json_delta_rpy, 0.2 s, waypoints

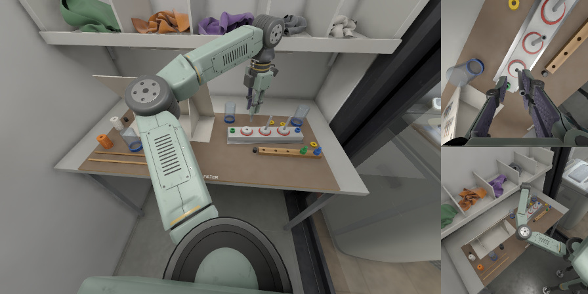R 754 -77 963, 1 1 -100, -82 -57 -1, 26. Base. Head 5 49. Camera 234 6 1304, 66 5 -75, 8 -100 0

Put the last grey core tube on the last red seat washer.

{"arm": {"position": {"x": -2.5, "y": -30.3, "z": 5.0}, "rotation": {"roll": 0.0, "pitch": 0.1, "yaw": 16.6}, "grip": 0.32}, "base": {"forward": -0.4, "left": 0.1, "turn_left": 0.0}}
